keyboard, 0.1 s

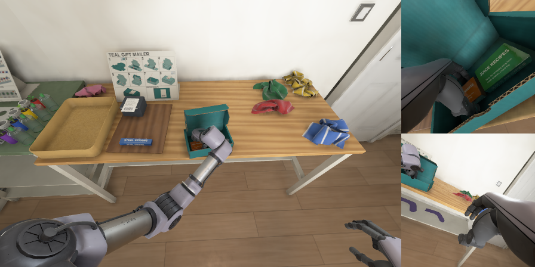R 440 540 37, -12 89 43, 11 -42 90, 45, tips 15 17 124, 23 77 125, 5 77 125, -11 40 66, -27 38 59. L -1 688 467, -20 98 -4, 21 0 -98, 60, tips 15 -9 124, 24 -84 125, 5 -83 125, -11 -41 63, -27 -39 56. Base. Head 42 52. Camera 1529, 0 79 62, 100 0 0

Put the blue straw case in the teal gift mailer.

L> x1 little 0 0 1
